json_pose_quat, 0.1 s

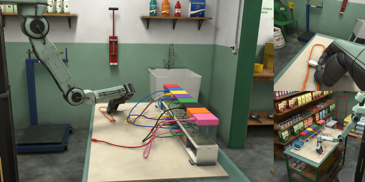R 508 236 11, -44 16 -88, 25 97 5, 0, tips 23 45 129, 25 63 129, 8 54 76, -13 52 67. Base. Camera 31 -1440 595, 37 90 -24, 93 -37 2
{"arm": {"position": [0.508, 0.236, 0.011], "rotation": [0.234, -0.117, -0.964, -0.053], "gripper": 0.000, "thumb": [0.023, 0.045, 0.129], "index": [0.025, 0.063, 0.129], "middle": [0.008, 0.054, 0.076], "ring": [-0.013, 0.052, 0.067]}, "base": [0.000, 0.000, 0.000]}

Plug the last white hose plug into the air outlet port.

{"arm": {"position": [0.508, 0.238, 0.012], "rotation": [0.235, -0.114, -0.964, -0.054], "thumb": [0.027, 0.074, 0.109], "index": [0.031, 0.042, 0.114], "ring": [-0.013, 0.051, 0.067]}}
